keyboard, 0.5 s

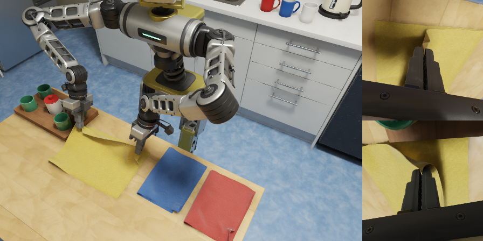R -396 818 754, -10 94 -32, 43 33 84, 2. L -148 816 625, -28 94 -22, -42 -32 -85, 2. Base. Camera 1691, 1 72 69, 100 -1 0

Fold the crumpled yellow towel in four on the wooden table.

R> d6 f22 w12 j1 x2 L> d5 f23 w12 k1 x2
